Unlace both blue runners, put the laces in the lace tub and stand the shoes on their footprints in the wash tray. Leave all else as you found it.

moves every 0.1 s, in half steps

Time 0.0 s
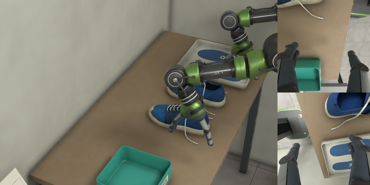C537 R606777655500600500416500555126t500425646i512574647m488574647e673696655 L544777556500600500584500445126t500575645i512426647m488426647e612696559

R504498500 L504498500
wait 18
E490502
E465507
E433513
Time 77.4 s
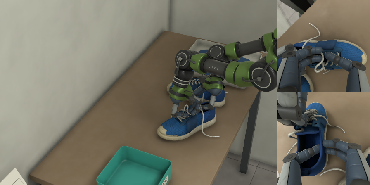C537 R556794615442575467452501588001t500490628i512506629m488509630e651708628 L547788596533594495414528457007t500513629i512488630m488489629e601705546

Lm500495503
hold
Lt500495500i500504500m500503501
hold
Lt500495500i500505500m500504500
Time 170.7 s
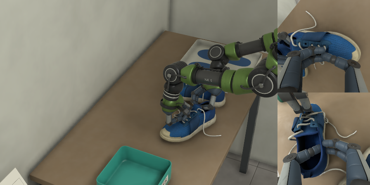C537 R557794615442574467451501587000t500490628i512505629m488510631e651708628 L540791593537590524426544449000t500502626i512495630m488495630e599706540

L498480490m500511492
hold
Lt500488491m500512492
hold
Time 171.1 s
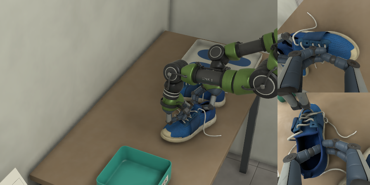C537 R557794614442574467451501587000t500490628i512505629m488510631e652708628 L539789592537590524426544449000t500500625i512498629m488497629e600706540

Lt500490494
Li500511494m500510494
hold
Lt500499500i500504498m500504498
Lt500502502i500501500m500501500
Lt500502502
Lt500500501i500502499m500502499
Lt500501501i500501499m500502499
Lt500502502i500500499m500500499
Lt500504502i500499500m500499500
Lt500503502i500499500
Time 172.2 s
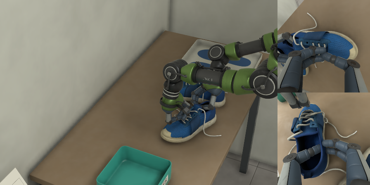C537 R557794614442574467451501587000t500490628i512505629m488510631e651708628 L539788592537590524426544449000t500502627i512496631m488496631e600706540

hold
Lt500502501
Lt500503501i500499499
Lt500510502i500492500m500492500
L501500502t500515502i500484501m500488500
Lt500520501i500480500m500483499
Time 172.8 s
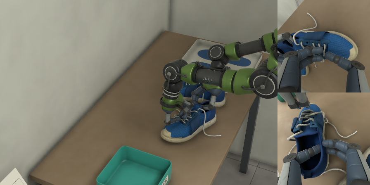C537 R557794614442574467451501587000t500490628i512505629m488510631e651708628 L539788592537590524426544449009t500514629i512487631m488488631e600706540

Lt500516500m500484500
Lt500510500m500489500
L502500499t500504500
Li500499500m500498500
hold
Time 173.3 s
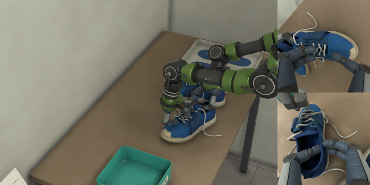C537 R557794614442574467451501587000t500490628i512505629m488510631e651708628 L539788592537590524426544449035t500526629i512475631m488475631e600706540

L503500501
L502492504
L502476504
L488460508
L458450514503496497500
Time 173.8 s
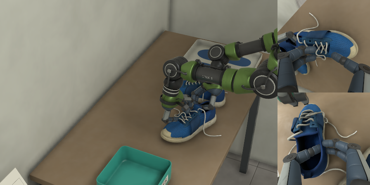C537 R557794614442574467451501587000t500490628i512505629m488510631e651708628 L539786592537590524426544449035t500526629i512475631m488475631e600707540

L440454518502496495500
L449468514502496495500
hold
hold
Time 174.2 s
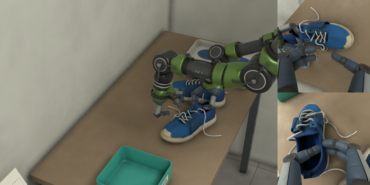C537 R557794615442574467451501587000t500490628i512505629m488510631e652708628 L531780595539589526429546448035t500526629i512475631m488475631e593704543

L498498501
hold
hold
L521524493498500505500t500498500i500503500m500503500
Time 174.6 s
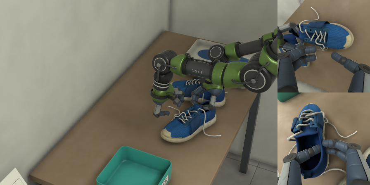C537 R557794614442574467451501587000t500490628i512505629m488510631e651708628 L531780595539589526428546448035t500526629i512475631m488475631e593703543

L541548484497502508500t500489500i500511500m500511500
L552562483495502509500t500488500i500512500m500512500
L545560488t500498499i500502499m500502499
L534552498t500492496i500506497m500506497
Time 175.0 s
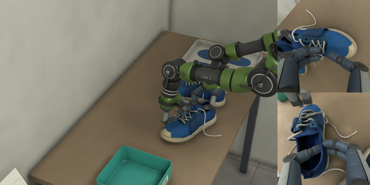C537 R557794614442574467451500587000t500490628i512505629m488510631e651708628 L538789593535591524426542447018t500518629i512483630m488483630e598706541

L524544505499500503500t500498499i500502499m500502499
L515530504t500491497i500508498m500508498
L508516503t500488494i500510496m500510496
Lt500501501i500500501m500500501
